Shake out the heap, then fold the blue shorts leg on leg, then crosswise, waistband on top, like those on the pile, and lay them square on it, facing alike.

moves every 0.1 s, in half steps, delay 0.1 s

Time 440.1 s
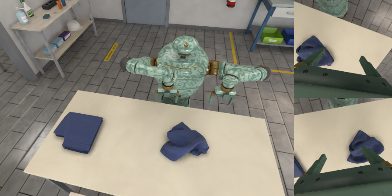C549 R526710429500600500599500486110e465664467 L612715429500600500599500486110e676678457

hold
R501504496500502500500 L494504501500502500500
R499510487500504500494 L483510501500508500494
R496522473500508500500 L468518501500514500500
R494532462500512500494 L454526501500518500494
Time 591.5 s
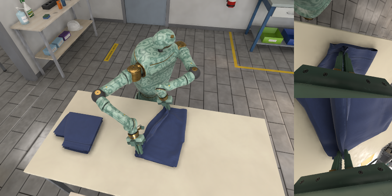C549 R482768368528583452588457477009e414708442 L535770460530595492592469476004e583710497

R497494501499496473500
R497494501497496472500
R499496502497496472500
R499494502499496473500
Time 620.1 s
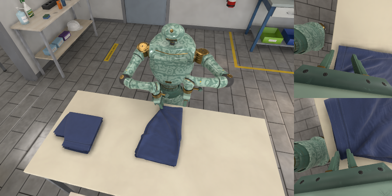C549 R523770465531595493475501403022e449735510 L564746456499600500476500403055e634706470

R487490506
hold
hold
hold
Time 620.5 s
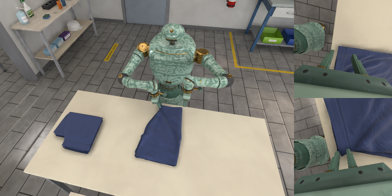C549 R520768466530595493475500403022e446734511 L564746456500600500476500403055e634706470

R507492500497502501505 L500506500499500502500
R514484500496502502516 L499512502498500506500
R527474499494502501500 L501522503498500511500
R534466499493502503512 L502530501496500514500
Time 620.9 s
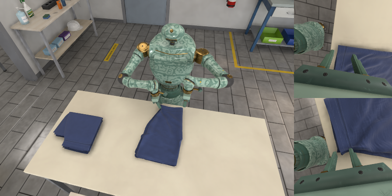C549 R521767466530595491474499403038e447733510 L564748456498600499476499403055e635708471

R540460498492502502500 L502534501496500514500
R537462498492502502505 L501532503496500514500
R530470498493502503500 L499524502496500509500
R520480499496502502500 L499516502497500508500
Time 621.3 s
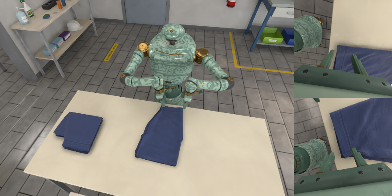C549 R529759465528595485473493404055e452729505 L564754456488599496476494403055e639716474

R510488499 L499508502
hold
hold
hold
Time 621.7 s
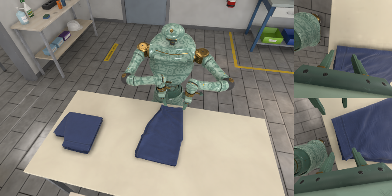C549 R532757465527595484472492404055e455726503 L564757456484599495476492403055e641719475

hold
R499506502 L498506503
R497514501500498500500 L494516506500498500500
R496526499500496500500 L488526507500496500500
R493532500500494500500 L486534507498496499497
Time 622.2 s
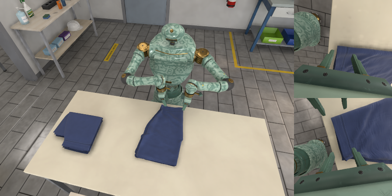C549 R531759465527595484473492404055e454727504 L563759457484599495477492403055e641720475

R493536500499494502500e496524509 L483538511498496499500
R493534500499494502500e498524511 L483536511500494500500
R493528500502494501500 L487530508
R494518501 L492520504
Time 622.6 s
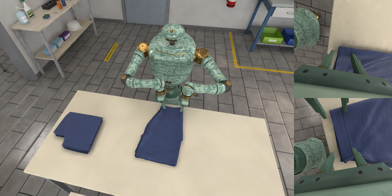C549 R530766465527595485477491403055e453732506 L560767459485599495481492402052e638725475

R497510501 L495510504499498502500
hold
L501498503500500500500
hold
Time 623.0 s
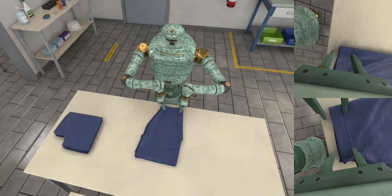C549 R529768465527595486478492403055e453733506 L559769459484599494482491402052e637727475

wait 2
R502500501 L500500500
R502502501 L500504500
R502504501
R502504501 L499504502
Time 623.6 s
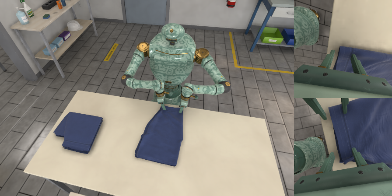C549 R529769465527595486478492403055e453733506 L559769459485599494482492402052e637727475

R502504501 L499504502
R502504501 L500506500
R503504499 L500506500
R503504499 L499504502
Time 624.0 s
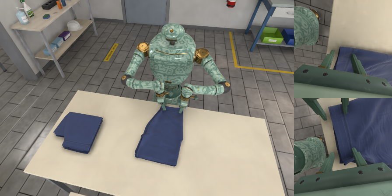C549 R530770464527595486478492403055e453734507 L559770459485599494482492402052e637727475

R500504500 L499504502
R500504500 L499504502
R502506501 L500504500
L500504500
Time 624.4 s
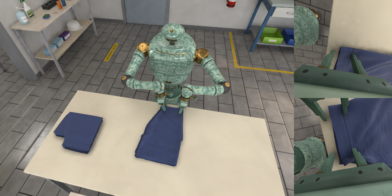C549 R530771464527595486478492403055e454734507 L558771459485599494482491402052e637728475

R503504499
R501504498 L500502500
R503504499 L500504500
R502504501
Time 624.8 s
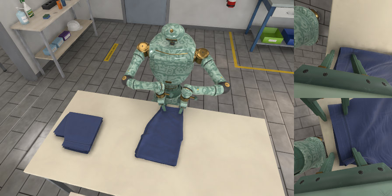C549 R530772464527595486478492403055e454735507 L558772459484599494482491402052e637728475

hold
R500500500
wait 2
R500500500
hold
R500502500
hold
R502502501 L499504502
hold
R502504501500500500491 L502504501500500500493
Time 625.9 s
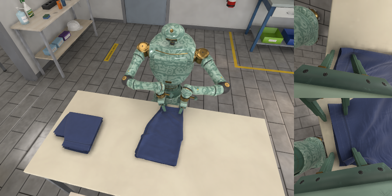C549 R530773464527595486478492403055e454735507 L558772459485599494482491402052e637729475

hold
hold
hold
R500502500500500500490 L501504503503500499492
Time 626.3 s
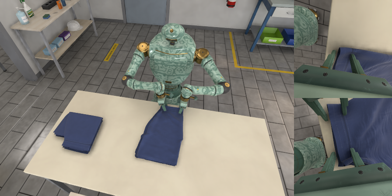C549 R530773464527595486478492403046e454736507 L558772459484599493482490402045e637729476

R500504500500500500490
R502504501500500500490 L501504503501500498490
L501504503501500498490
R501504503502500501494 L500504500502500501490
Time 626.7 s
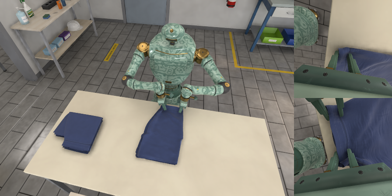C549 R530773464527595485478491403027e454735507 L558772459485599493482490402028e637728475

R501504503 L500504500502500501490
hold
R500500500500500500500 L500500500500500500503
hold
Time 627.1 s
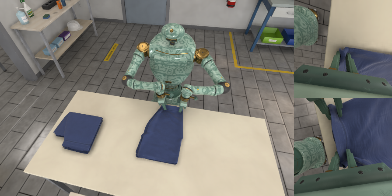C549 R530772464527595485478491403022e454735507 L558772459484599494482491402023e637729475

hold
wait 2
R500500500500500500492 L500500500500500500490
R502502501 L500502500
R501502503500500500497
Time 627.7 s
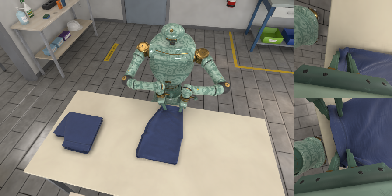C549 R530772463527595484478490403015e454735507 L558772459484598493482490402021e637728475

hold
R500504500502500501495 L502502501500500500495
hold
L502504501501500498497
